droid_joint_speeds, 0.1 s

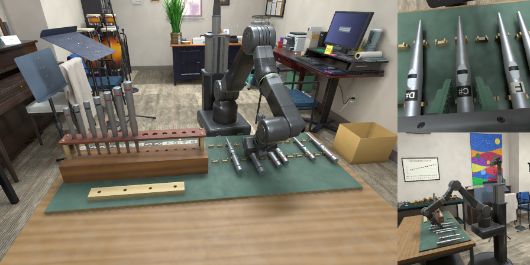R joints 0 54 66 4 99 6, 530 -45 35, -61 7 -79, 12 99 0, 35. Torso joints 359. Base. Camera 1214 -416 541, -85 19 -48, 22 98 0

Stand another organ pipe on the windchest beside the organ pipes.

[0.00, -0.01, 0.00, 0.00, 0.01, 0.00, 0.89, 0.000, 0.000, 0.000, 0.00]
